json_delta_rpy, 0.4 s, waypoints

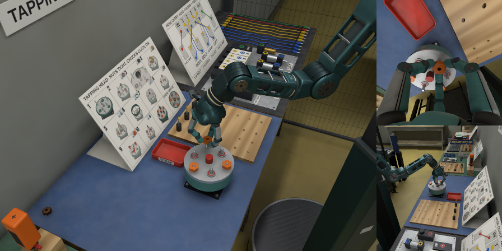R 134 483 118, 0 0 -100, -29 -96 0, 24, tips 0 -20 152, 17 10 152, -18 11 152. Base. Camera -535 771 846, 70 -23 -68, -32 -95 -1

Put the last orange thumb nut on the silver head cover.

{"arm": {"position": {"x": 1.5, "y": 0.5, "z": -9.8}, "rotation": {"roll": 0.0, "pitch": 0.0, "yaw": -0.1}, "grip": 0.06, "thumb": {"thumb_x": 0.0, "thumb_y": 8.6, "thumb_z": -3.7}, "index": {"index_x": -10.0, "index_y": -6.0, "index_z": -5.0}, "middle": {"middle_x": 10.0, "middle_y": -8.0, "middle_z": -5.0}}}
